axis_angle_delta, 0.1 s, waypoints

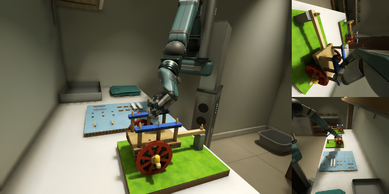R -66 710 154, 41 50 -76, -80 59 -4, 4, tips 15 33 124, 16 60 125, 7 45 63. Base. Camera -273 1047 326, 53 -79 -30, -82 -57 5

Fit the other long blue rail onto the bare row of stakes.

position: 0.0 0.0 -0.2; rotation: 0.96 -0.02 -0.27 0.2; gripper: 0.0; thumb: 0.1 0.9 -0.3; index: 0.1 -0.8 -0.3; middle: 0.0 0.0 0.0
